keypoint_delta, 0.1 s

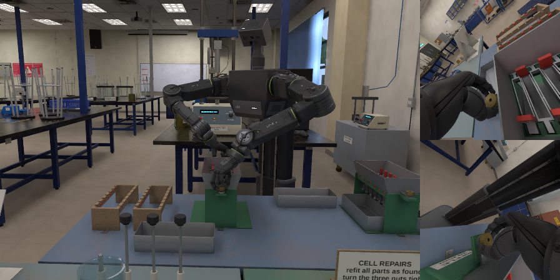R 56 382 1559, 14 97 -21, 79 1 61, 23, tips 16 23 104, 20 59 105, 5 58 105, -8 34 55, -18 33 50. L 45 383 1190, 1 100 0, 94 -1 34, 22, tips 7 -23 104, 20 -58 105, 5 -58 105, -8 -34 55, -18 -33 50. Base. Camera 562, 0 17 99, 100 -1 0

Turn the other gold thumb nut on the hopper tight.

R498498488515504517495503525t498501500i500499500m500500500r500499500l500500500 L501499499487501507506499491t502499500i500500500m500501500r500500500l500500500 B500500500
